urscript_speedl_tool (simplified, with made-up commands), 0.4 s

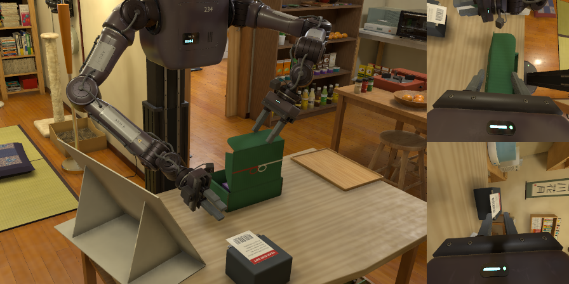R 39 620 972, 66 26 -71, 15 -97 -21, 25. L 169 499 1225, -50 85 -17, -54 -15 83, 60. Base. Camera 1494, 1 40 92, 100 -3 0

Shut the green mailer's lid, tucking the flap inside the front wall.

right: speedl(in_tool([-0.001, 0.001, 0.001, 0.00, 0.00, 0.00]), a=5)
right: rq_move(196)
left: speedl(in_tool([-0.038, 0.009, 0.071, -0.12, -0.15, -0.07]), a=5)
left: rq_move(135)
set_base([0.000, 0.000, 0.000])
